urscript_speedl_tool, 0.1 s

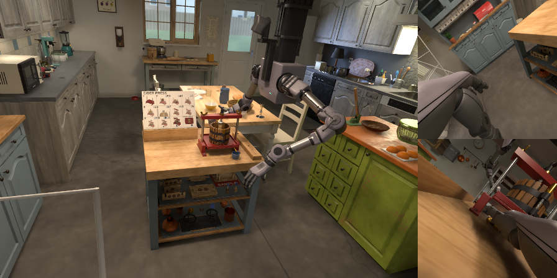R 168 945 1877, 15 83 -54, 23 -56 -80, 5, tips 55 104 74, 28 126 114, 5 123 123, -17 114 119, -44 122 85. L 312 800 1143, 0 100 0, 96 0 26, 96, tips 15 12 123, 26 -105 124, 5 -106 125, -16 -106 122, -40 -102 103. Base. Camera 1653, 3 43 90, 100 -7 0

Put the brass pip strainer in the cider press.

speedl(in_tool([-0.004, -0.051, -0.036, 0.00, 0.00, 0.00]), a=5) # right
rq_move(249) # right
set_thumb([0.000, 0.000, 0.000]) # right
set_index([0.000, 0.000, 0.000]) # right
set_middle([0.000, 0.014, 0.001]) # right
set_ring([0.000, 0.000, 0.000]) # right
set_little([0.000, 0.000, 0.000]) # right
speedl(in_tool([0.000, 0.000, 0.000, 0.00, 0.00, 0.00]), a=5) # left
rq_move(0) # left
set_thumb([0.000, 0.000, 0.000]) # left
set_index([0.000, 0.000, 0.000]) # left
set_middle([0.000, 0.000, 0.000]) # left
set_ring([0.000, 0.000, 0.000]) # left
set_little([0.000, 0.000, 0.000]) # left
set_base([0.000, 0.000, 0.00])
